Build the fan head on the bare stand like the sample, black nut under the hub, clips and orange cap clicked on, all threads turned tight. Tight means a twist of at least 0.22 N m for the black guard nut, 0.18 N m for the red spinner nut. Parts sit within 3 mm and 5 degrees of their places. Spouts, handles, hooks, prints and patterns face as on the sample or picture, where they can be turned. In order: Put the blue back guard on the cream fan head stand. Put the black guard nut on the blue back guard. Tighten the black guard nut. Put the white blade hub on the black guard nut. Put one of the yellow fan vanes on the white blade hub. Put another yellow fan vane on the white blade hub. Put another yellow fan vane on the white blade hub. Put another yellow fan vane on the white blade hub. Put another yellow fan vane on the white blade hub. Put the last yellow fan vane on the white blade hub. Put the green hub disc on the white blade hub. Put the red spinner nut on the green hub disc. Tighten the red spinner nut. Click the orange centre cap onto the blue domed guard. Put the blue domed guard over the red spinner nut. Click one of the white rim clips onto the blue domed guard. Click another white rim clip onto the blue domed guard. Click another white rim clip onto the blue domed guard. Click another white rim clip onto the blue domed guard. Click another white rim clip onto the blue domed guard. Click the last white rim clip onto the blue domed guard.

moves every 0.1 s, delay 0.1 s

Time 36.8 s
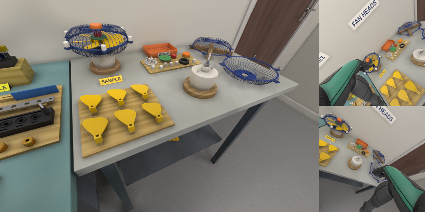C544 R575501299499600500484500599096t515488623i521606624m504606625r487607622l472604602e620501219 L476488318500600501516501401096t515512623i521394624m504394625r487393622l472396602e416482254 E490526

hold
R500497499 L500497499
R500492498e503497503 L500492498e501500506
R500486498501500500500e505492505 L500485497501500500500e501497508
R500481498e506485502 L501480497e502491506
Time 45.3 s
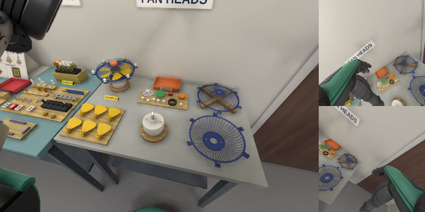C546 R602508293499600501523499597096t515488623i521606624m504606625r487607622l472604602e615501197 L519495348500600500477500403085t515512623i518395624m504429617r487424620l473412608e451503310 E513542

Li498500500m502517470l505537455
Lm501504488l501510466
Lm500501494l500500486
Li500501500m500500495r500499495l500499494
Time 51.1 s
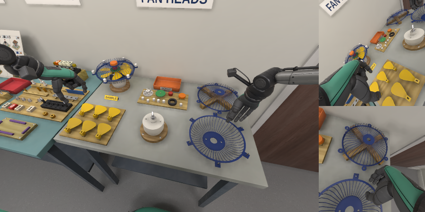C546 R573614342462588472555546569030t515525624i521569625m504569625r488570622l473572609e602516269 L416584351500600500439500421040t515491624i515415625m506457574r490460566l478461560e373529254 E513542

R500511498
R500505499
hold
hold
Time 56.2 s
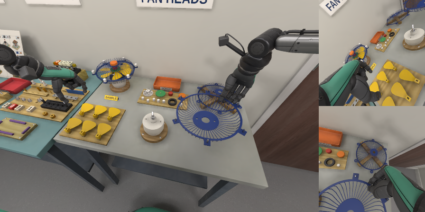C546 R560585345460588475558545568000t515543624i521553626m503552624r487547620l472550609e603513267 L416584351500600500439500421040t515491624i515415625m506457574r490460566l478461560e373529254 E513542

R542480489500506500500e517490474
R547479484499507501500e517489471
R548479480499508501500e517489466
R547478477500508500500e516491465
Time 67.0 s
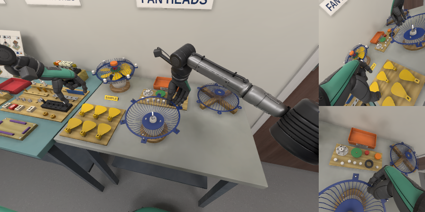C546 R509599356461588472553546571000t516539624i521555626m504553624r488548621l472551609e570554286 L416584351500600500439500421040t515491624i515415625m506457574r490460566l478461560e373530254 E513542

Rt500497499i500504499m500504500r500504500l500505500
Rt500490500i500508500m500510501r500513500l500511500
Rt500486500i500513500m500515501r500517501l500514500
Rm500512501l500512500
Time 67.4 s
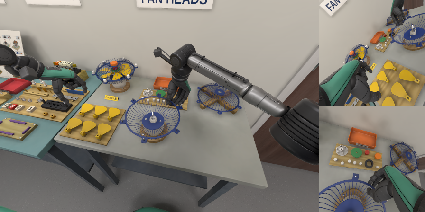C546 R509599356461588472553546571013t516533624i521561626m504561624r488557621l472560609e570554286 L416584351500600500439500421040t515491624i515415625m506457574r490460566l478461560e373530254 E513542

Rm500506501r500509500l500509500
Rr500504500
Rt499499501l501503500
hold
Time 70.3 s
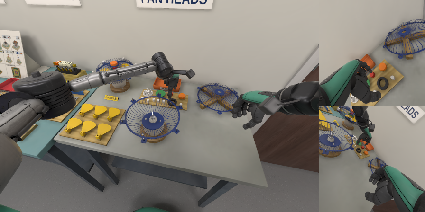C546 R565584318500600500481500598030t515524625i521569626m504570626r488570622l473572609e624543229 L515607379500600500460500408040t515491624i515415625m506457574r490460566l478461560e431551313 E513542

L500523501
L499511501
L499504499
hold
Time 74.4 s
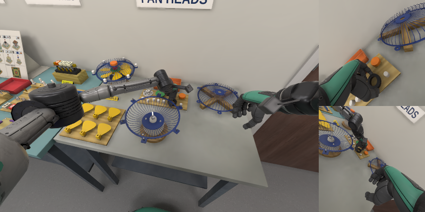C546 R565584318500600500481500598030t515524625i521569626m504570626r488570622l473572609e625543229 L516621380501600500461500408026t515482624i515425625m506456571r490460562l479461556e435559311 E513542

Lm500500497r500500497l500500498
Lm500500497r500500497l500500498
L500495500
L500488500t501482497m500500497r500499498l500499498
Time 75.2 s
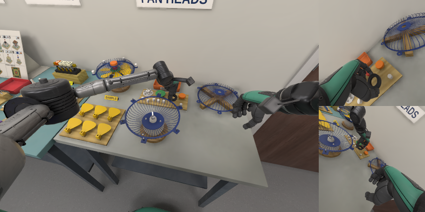C546 R565584318500600500481500598030t515524625i521569626m504570626r488570622l473572609e625543229 L515610379501600501462501408026t515482624i516425625m506456564r491460557l479460552e432556312 E513542

L489453478500492500500e481481500
L484457471499489500500r500498499l500499499
L480464465499486500500
L477474459499483501500
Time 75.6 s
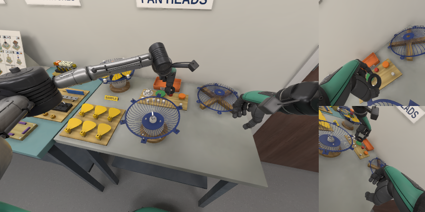C546 R565584318500600500481500598030t515524625i521569626m504570626r488570622l473572609e625543229 L508589366501600501478501402027t515482624i516425625m506455563r490458556l478458551e422547311 E513542

L475483455499481501500
L474491452499481500500e481496493
L475499454499482500500
L477505460499483501500
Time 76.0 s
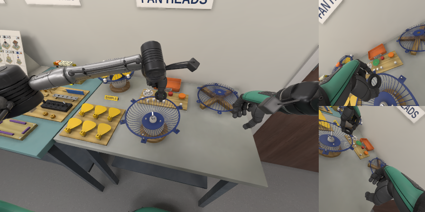C546 R565584318500600500481500598030t515524625i521569626m504570626r488570622l473572609e625543229 L498584349502600501502501400027t515482624i516425625m506455563r490457556l478458551e415545309 E513542

L482508469499487501500
L489510479499492501500
L494509489499495501500
hold
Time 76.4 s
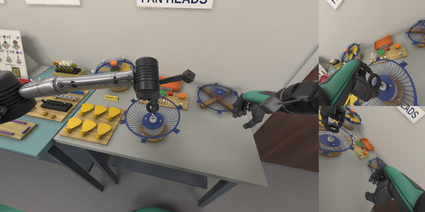C546 R565583318500600500481500598030t515524625i521569626m504570626r488570622l473572609e625543229 L492587337501600501519501402027t515482624i516425625m506455563r490457556l478458551e411547306 E513542

L500501499
hold
hold
L500506500
L500513500
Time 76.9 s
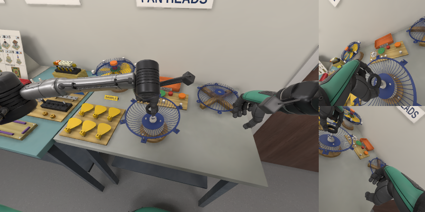C546 R565583318500600500481500598030t515524625i521569626m504570626r488570622l473572609e625543229 L492588337501600501520500402027t515482624i516425625m506455563r490457556l478458551e411548306 E513542

L500518500
L500520500
L500519500e500505498
L500515500e500502499
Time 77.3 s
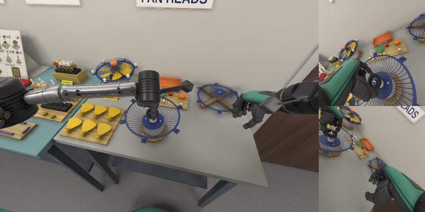C546 R565583318500600500481500598030t515524625i521569626m504570626r488570622l473572609e625543229 L492596337501600500520500402027t515482624i516425625m506455563r490457556l478458551e411551305 E513542

L500508500
hold
hold
Lt502483497
L500500500
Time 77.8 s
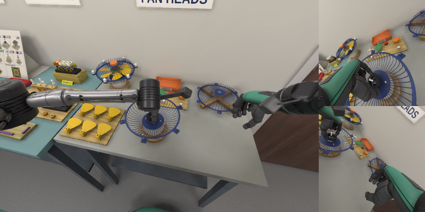C546 R565584318500600500481500598030t515524625i521569626m504570626r488570622l473572609e625543229 L492600337501600501520500402027t515482624i516425625m506455563r490457556l478458551e411552305 E513542

L500501500
L500503500
L500505500
L500506500
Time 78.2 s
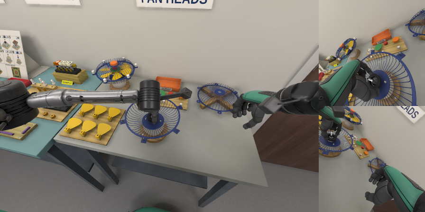C546 R565584318500600500481500598030t515524625i521569626m504570626r488570622l473572609e625543229 L492601337501600500520500402027t515482624i516425625m506455563r490457556l478458551e411552305 E513542

L500505500
L500504499
hold
hold
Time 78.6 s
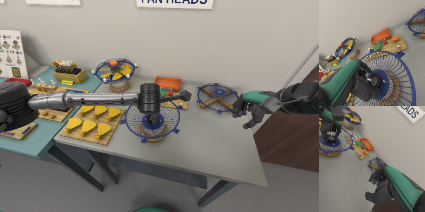C546 R565584318500600500481500598030t515524625i521569626m504570626r488570622l473572609e625543229 L492602337501600501520501402027t515482624i516426625m506455562r490457556l478458551e411553305 E513542

L500501500500502500500
L500502500500519500500
L500502500500539501500
L500502499500549501500
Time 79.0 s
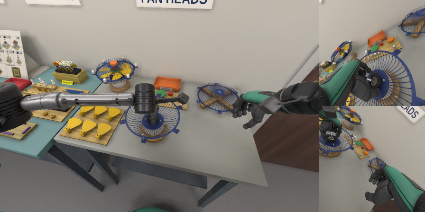C546 R565584318500600500481500598030t515524625i521569626m504570626r488570622l473572609e624543229 L492602337500600501492501400027t516482624i515426625m506455562r490457556l478458551e404551302 E513542

R500500500 L500502499500551500500
L500501499499551500500
L500502499499551500500
L500501499500544499500
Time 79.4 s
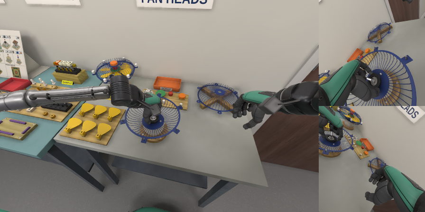C546 R565584318500600500481500598030t515524625i521569626m504570626r488570622l473572609e625543229 L492602337499600500426500433026t516482624i515425625m506455562r490457556l478458551e393545294 E513542

L500501500501524499500
L500501500
hold
hold
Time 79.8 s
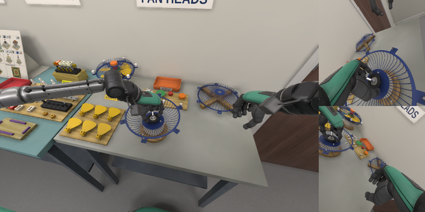C546 R565584318500600500481500598030t515524625i521569626m504570626r488570622l473572609e625543229 L492602337500600501413501450027t517482624i515425625m506455563r490457556l478458551e393545293 E513542

L500500500t500490498i501511498
Lt500498500i500502500
L500501499t500501500i500499500
Lt500501500i500498500
Lt500502500i500498500
Lt500502500i500498500
L500500500t499504500i500496500m500501503r500501502l500501502
Lm500501505r500501504l500501503
Lm500503508l501502506
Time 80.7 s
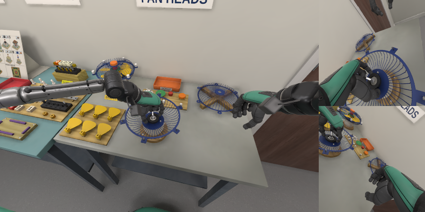C546 R565584318500600500481500598030t515524625i521569626m504570626r488570622l473572609e625543229 L492603337500600501413501450032t516486624i515421625m506456563r490458556l478458551e393545293 E513542

Lm500500510r500501506l501501503
Lt499500500m500499509r500501505l500500502
Lm500497508r500501505l500500502
L500499500498495499500r500500502
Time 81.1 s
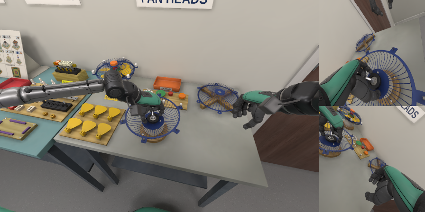C546 R565584318500600500481500598030t515524625i521569626m504570626r488570622l473572609e625543229 L492603337500600501413501450035t515488624i515419625m506457576r490459564l478460556e393545293 E513542

L498500500496482497500m500500499r500500502
L496500501494470495500m500501496l500500502
L495500501493463493500
L495499501494461492500
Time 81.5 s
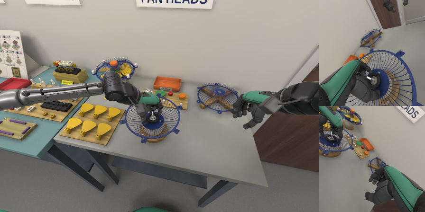C546 R565584318500600500481500598030t515524625i521569626m504570626r488570622l473572609e625543229 L491603337507600495433501426035t515488624i515419625m506456575r490459566l478460558e391546291 E513542

L495499500495463491500l501501501
L492499496497470492500
L484500485499484496500
L484500482
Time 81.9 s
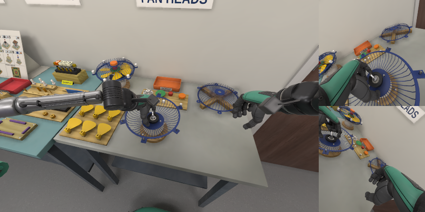C546 R565584318500600500481500598030t515524625i521569626m504570626r488570622l473572609e625543229 L489602336520598495473500404035t515488624i515419625m506456575r490460566l479461560e390548290 E513542

L499501494
L515501504i501506500e511503514
L523500503i501506500
L523500502i502507500
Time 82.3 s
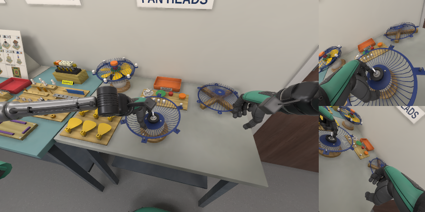C546 R565583318500600500481500598030t515524625i521569626m504570626r488570622l473572609e625543229 L487603334522598496478501403037t515488624i514414625m506456575r490460566l479461560e390548288 E513542

L517500510i502509500
L506499517i502508500
L492499514i500501500
L483500512i500497500
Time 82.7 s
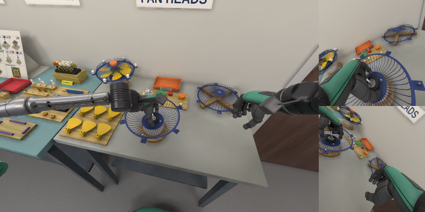C546 R565584318500600500481500598030t515524625i521569626m504570626r488570622l473572609e624543229 L493603338521598495477501403034t515489624i516422625m506456574r490460566l479461560e394550294 E513542

L483500517t498496500
L486500508t498493500
L487500477t499490500
L492501460
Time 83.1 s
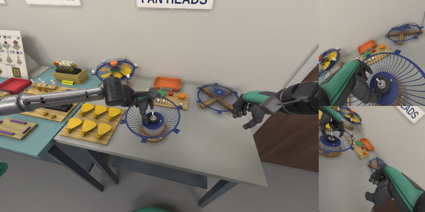C546 R565584318500600500481500598030t515524625i521569626m504570626r488570622l473572609e625543229 L487603343521598495477501403038t514491625i516419625m506456574r490460566l479461560e391548291 E513542

L503499479t500499500
L515499500t501502500i500501500
L523500503i501504501
L524500502i502506501e517505518
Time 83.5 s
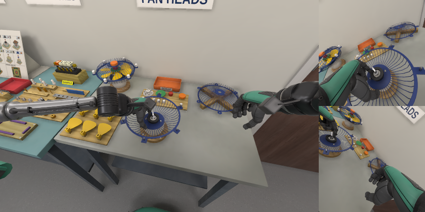C546 R565584318500600500481500598030t515524625i521569626m504570626r488570622l473572609e625543229 L489603334521598496477501403037t515487624i514414625m506456574r490460566l479461560e391549290 E513542

L517499510i502508501
L505499517i502507500
L492499515i500501500
L483500512i499498500
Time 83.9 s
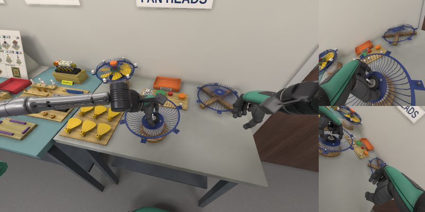C546 R565584318500600500481500598030t515524625i521569626m504570626r488570622l473572609e624543229 L493603338521598495477500403035t516488624i516421626m506457574r490460566l479461560e394549294 E513542

L483500517t497496500
L486500509t497493500
L487500478t498491500
L491501460t500494500
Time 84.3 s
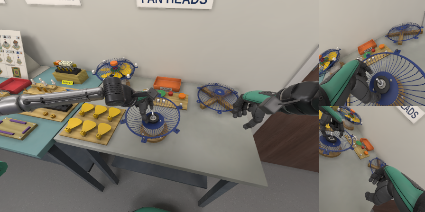C546 R565583318500600500481500598030t515524625i521569626m504570626r488570622l473572609e625543229 L487603343521598495477501403038t514491624i515419626m506456574r490460566l479461560e391548291 E513542

L503500478t501499500
L515499500t501501500
L523499503t501502500i502504500
L524500503i503506500
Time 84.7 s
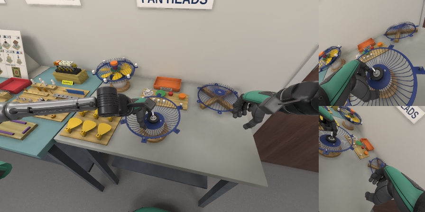C546 R565583318500600500481500598030t515524625i521569626m504570626r488570622l473572609e625543229 L489603334521598496477501403037t515487624i513413625m506456574r490460566l479461560e391549290 E513542

L517500511i503509500e515502515
L506499517
L492498514i500501500
L483500512i499498500
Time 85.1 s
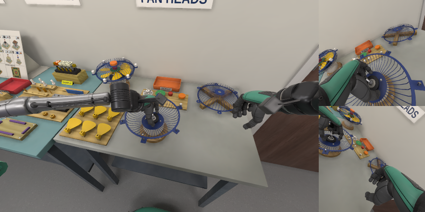C546 R565584318500600500481500598030t515524625i521569626m504570626r488570622l473572609e624543229 L493603338521598495477500403035t515489624i516421625m506456574r490460566l479461560e394550294 E513542

L482500517
L486500509t498494500
L487500478t498491500
L492501460t499493500
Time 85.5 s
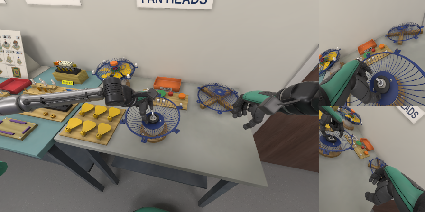C546 R565584318500600500481500598030t515524625i521569626m504570626r488570622l473572609e625543229 L487603343521598495477501403039t515491624i515419625m506456574r490460566l479461560e391548291 E513542

L503500478t500499500
L514500500t501501500
L523500503t501503500i502504500
L524500502i503506500
